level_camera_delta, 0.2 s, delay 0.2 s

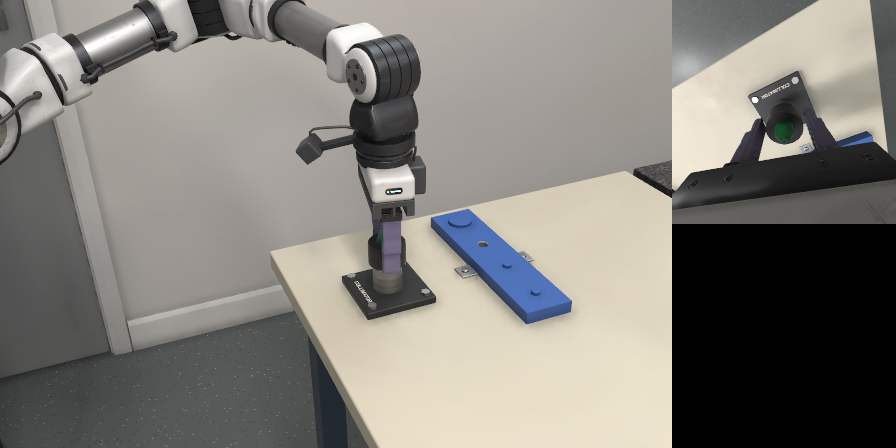R 36 477 782, 0 100 1, -12 -1 99, 54. Base. Camera 541, -3 49 87, 100 5 0

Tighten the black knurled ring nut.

R500500500500397499500 B500500500
